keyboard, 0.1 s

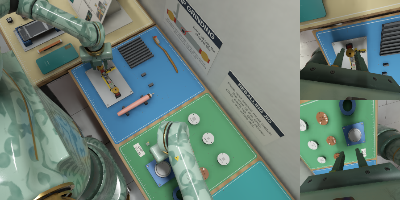R 83 873 166, 1 100 0, -84 1 -54, 34. L -166 940 516, -1 100 -1, 99 1 16, 33. Base. Camera 990, 3 93 37, 100 -3 0

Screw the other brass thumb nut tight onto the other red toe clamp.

L> w1 x33
